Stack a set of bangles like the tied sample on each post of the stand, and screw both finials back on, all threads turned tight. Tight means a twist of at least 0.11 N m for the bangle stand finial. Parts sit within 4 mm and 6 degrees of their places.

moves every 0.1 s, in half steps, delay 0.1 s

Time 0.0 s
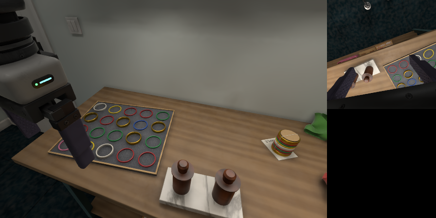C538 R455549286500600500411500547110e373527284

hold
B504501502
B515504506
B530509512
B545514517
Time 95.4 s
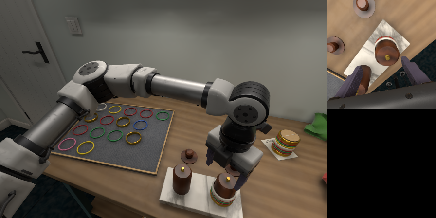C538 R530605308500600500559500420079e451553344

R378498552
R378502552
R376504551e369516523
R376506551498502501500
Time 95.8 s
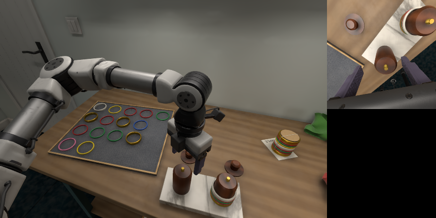C538 R503604319501600500559500420079e420553353

R376510551
R378518550
R380526551501500502500
R380532551
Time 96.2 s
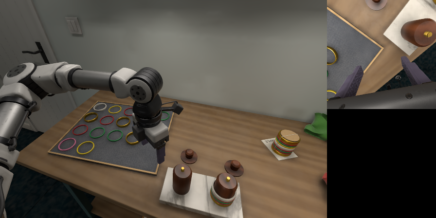C538 R479607330501600500559499419079e392558352

R379536549e368544461
R379536549
R381536548
R382534550499502503500
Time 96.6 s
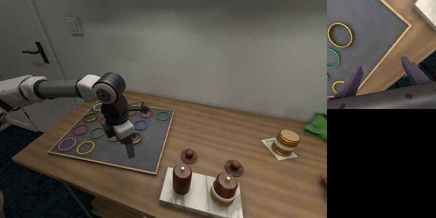C538 R455614339501600500559499419079e365566342

R381534548
R381536548
R383536547
R387534547
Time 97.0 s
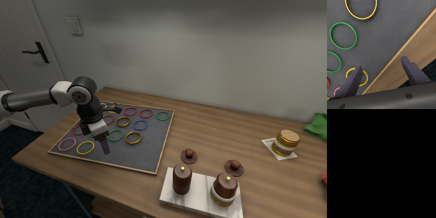C538 R434621348500600500558499418079e349572330

R395530544e439530425
R413524535
R437518526
R467510514
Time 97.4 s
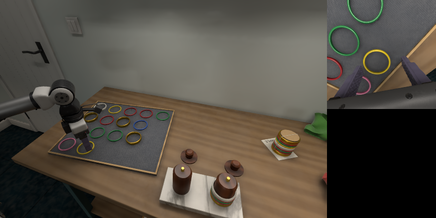C538 R415626356501600500558499418079e337578315

hold
hold
hold
hold
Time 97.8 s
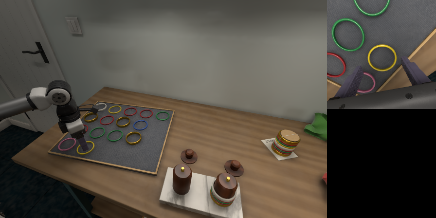C538 R412627357500600500558500419079e335578312

R502518499
R502534499
R502544499
R502538499
R500524500
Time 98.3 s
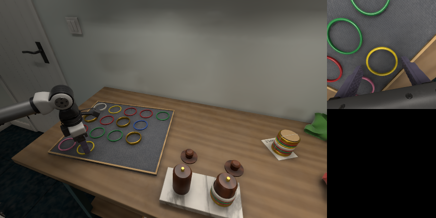C538 R413634357500600500558500419079e335582312

R500508500
hold
R500498500500500500482
R500500500
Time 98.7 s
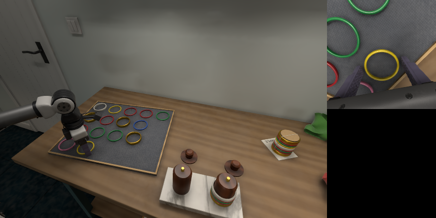C538 R413635357500600500558500419079e335582312

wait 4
R500500500500500500493
hold
hold
R505474497
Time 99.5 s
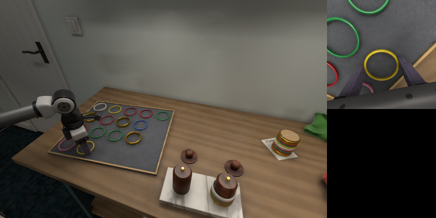C538 R413635357500600500558500419068e335582312

R514450493
R546438480
R580444468
R608452457e559472581
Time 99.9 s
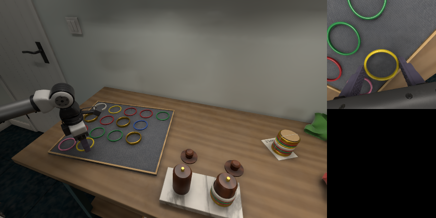C538 R416628355500600500558500419068e336578315

R617460453e573472587
R618464450e582472587
R618466450e599466586
R621464451
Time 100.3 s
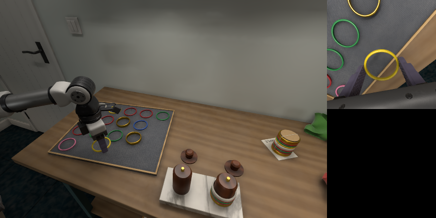C538 R438619346499600500558500419068e351572332

R621466451
R619464452501500497500
R619464452
R618466450
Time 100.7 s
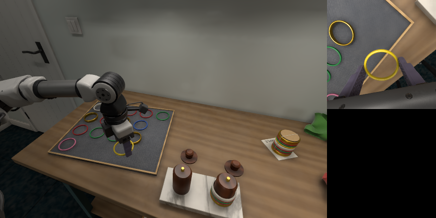C538 R462612336499600500558500419068e374563346

R620468449e635468533
R621474451
R622480450
R622490448
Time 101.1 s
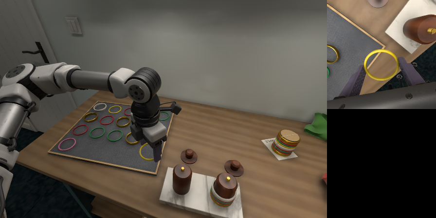C538 R486605326500600500558500419068e401556353

R622496448
R622500450
R622500450e627500474
R619500452
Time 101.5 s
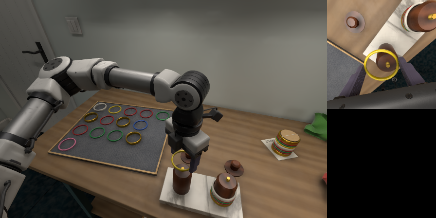C538 R514604315499600500558500419068e435552350

R612500455
R590500466
R564502476
R534502488
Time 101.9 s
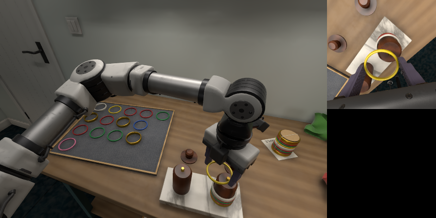C538 R532604307499600500558501419068e451552344

hold
hold
hold
hold
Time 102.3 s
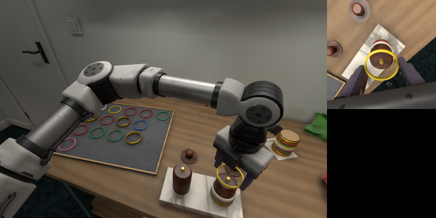C538 R537604305500600500558500419068e455552342

R500520500
R501540502
R501558502
R500562500
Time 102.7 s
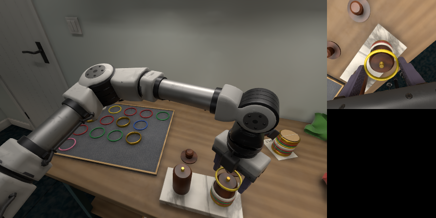C538 R537611305500600500558500419068e455555343

R498556501
R500540500499500498511
R500522500
hold
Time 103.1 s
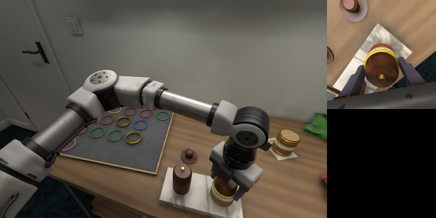C538 R537620305500600500558500418068e455559344

hold
hold
hold
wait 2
R500476500
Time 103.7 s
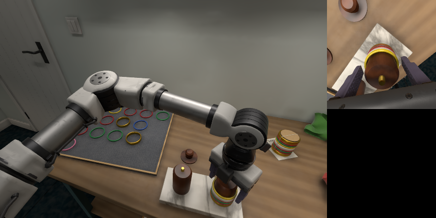C538 R537620305500600500558500419079e455559344

R499448503
R494424514
R485424534500502500500
R471448569500504500500
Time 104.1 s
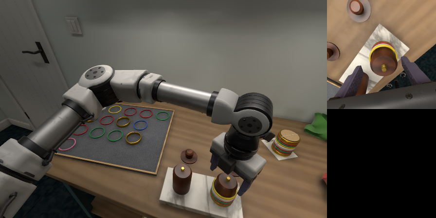C538 R536609307500600500558500418079e454555343

R457482600501506502500
R450506617501508502500e428518535
R448516618500508500500
R450524617500508500500
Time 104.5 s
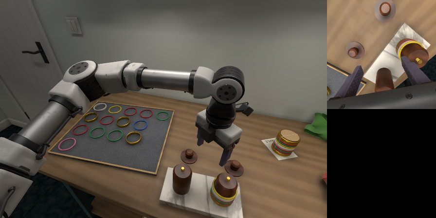C538 R526606330500600500553500415079e439555350

R452530616500506500500
R452532616501506502500
R449532615501506502500
R449532615500508500500
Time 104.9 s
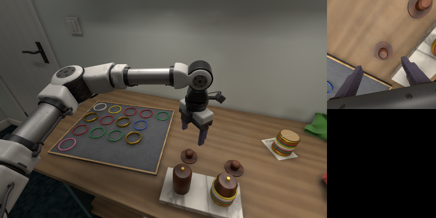C538 R518611350500600500550500413079e429559353

R451532615500508500500
R452532616500508500500
R451532615503506501500
R451532615502506499500
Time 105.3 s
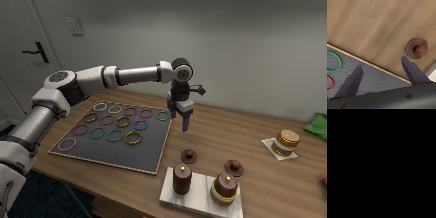C538 R508618373500600499545499411079e421563355

R451530615502508499500
R454530611500508500500
R456528603501506502500
R464524582501504502500
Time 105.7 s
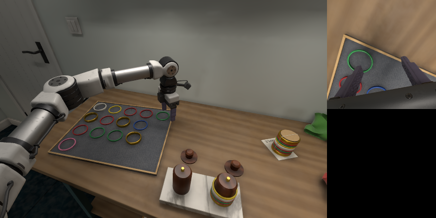C538 R498624396500600499541499409079e418567356

R475516559502504499500
R488508530
R497502512
hold
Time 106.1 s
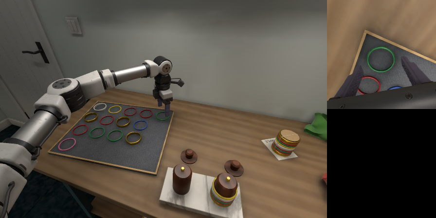C538 R494627406500600500538499408079e419570356

hold
hold
hold
R496518500
R491538500
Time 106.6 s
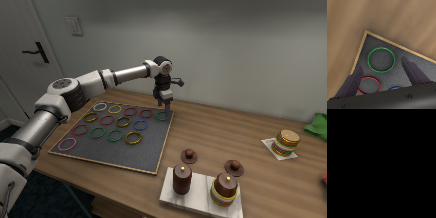C538 R494627406500600500539500408079e419570356

R491548500
R496542500
R498526501
hold
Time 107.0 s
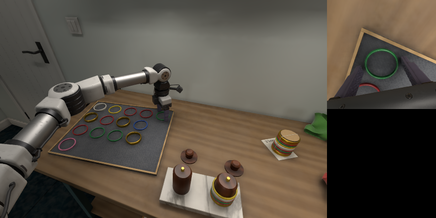C538 R493636406500600500539500408079e418573356

hold
R500498500500500500483
hold
hold
hold
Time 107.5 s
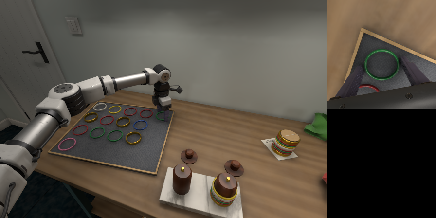C538 R493636406500600500539500408070e418574356

hold
hold
R500500500500500500492
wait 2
R502474495
R507450483
R521436452
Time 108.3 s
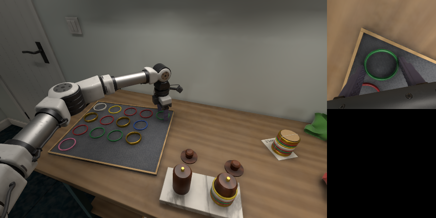C538 R493633406500600500539500408068e418573356

R536444418
R548454393
R553462384
R555466378
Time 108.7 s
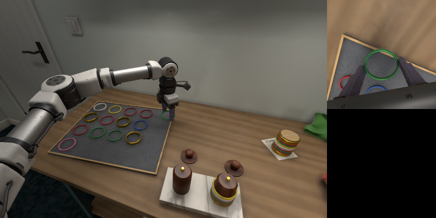C538 R500622389500600501539500408068e416567356

R555466378498500501500e527484496
R553466379
R553466379
R553466379
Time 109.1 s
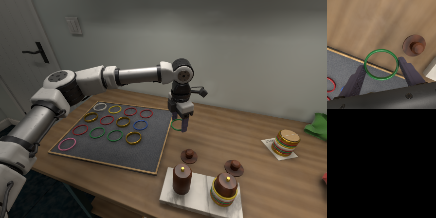C538 R511615365500600500539500408068e421563355

R553466379
R553466379
R553466379
R555472378
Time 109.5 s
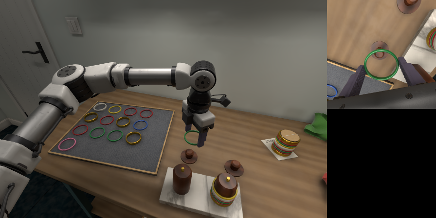C538 R521608341500600500539500408068e431558352

R555478378
R554486381
R550492387
R541496409
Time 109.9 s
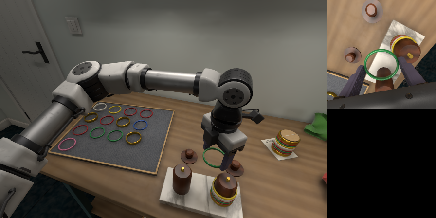C538 R532604317499600500539500408068e446553347

R528498433
R515500466
hold
hold
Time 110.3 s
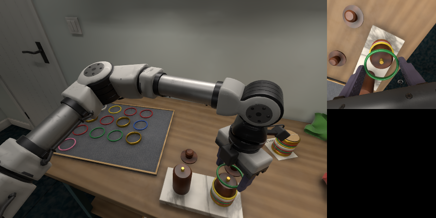C538 R537604305500600500539500408068e455552342

hold
hold
R500518500
R500536500
R500552500e500530509
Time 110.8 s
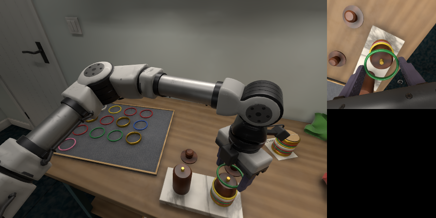C538 R537605305500600500539500408068e455553342

R500556500e500532509
R500550500e499526507
R500538500500500500511e500518504
R500518500e499510503
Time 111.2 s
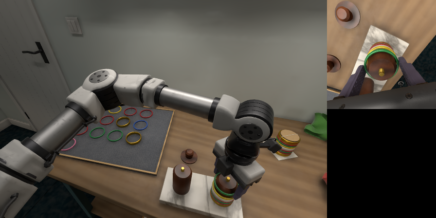C538 R537616305500600500539500408068e456558343

Re499508503
hold
R500500500
hold
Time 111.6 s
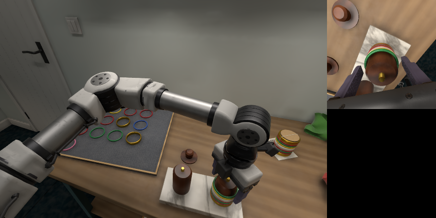C538 R537618305500600500539500408079e456560344

hold
hold
R500472500
R495444504
R483428528
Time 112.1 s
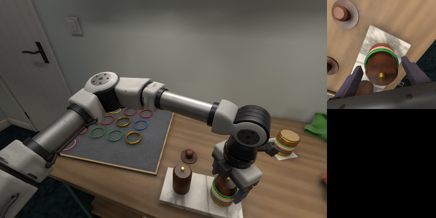C538 R537615305500600500539500408079e455558343

R462438560
R444462591
R431488611
R426506618
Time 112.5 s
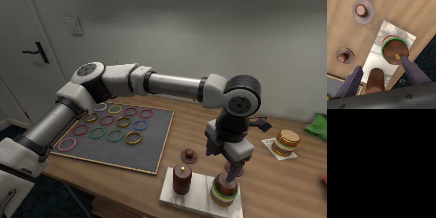C538 R530604316500600500539500408079e446554347

R427516620
R428522619
R427530617
R427534617
